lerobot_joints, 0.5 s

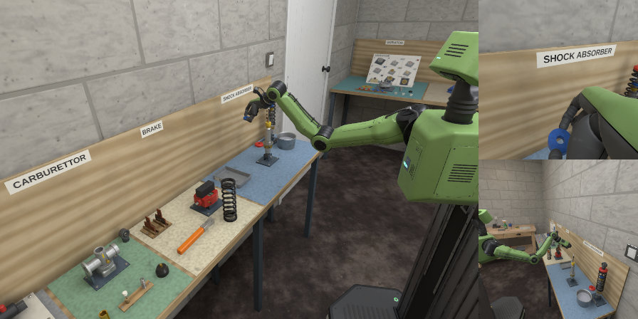R joints 57 28 80 -94 63, 684 -435 305, 49 14 -86, 32 -95 3, 17, tips 17 25 107, 18 67 108, 6 45 65, -10 42 57. Torso joints 626. Base. Camera 496 780 768, 16 -86 -48, -99 -17 -3
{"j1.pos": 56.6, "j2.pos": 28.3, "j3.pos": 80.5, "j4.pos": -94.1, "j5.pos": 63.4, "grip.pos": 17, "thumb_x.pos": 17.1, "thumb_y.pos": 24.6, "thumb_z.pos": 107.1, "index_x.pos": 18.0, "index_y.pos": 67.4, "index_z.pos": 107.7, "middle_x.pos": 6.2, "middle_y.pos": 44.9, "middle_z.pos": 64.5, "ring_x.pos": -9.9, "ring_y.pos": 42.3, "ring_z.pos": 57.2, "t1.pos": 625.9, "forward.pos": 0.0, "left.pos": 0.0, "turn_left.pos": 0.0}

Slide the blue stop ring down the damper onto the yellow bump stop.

{"j1.pos": 56.7, "j2.pos": 28.1, "j3.pos": 80.4, "j4.pos": -94.0, "j5.pos": 63.4, "grip.pos": 1, "thumb_x.pos": 17.1, "thumb_y.pos": 27.1, "thumb_z.pos": 106.3, "index_x.pos": 18.2, "index_y.pos": 63.5, "index_z.pos": 106.4, "middle_x.pos": 6.3, "middle_y.pos": 45.0, "middle_z.pos": 64.5, "ring_x.pos": -9.9, "ring_y.pos": 41.5, "ring_z.pos": 58.0, "t1.pos": 625.9, "forward.pos": 0.0, "left.pos": 0.0, "turn_left.pos": -1.4}
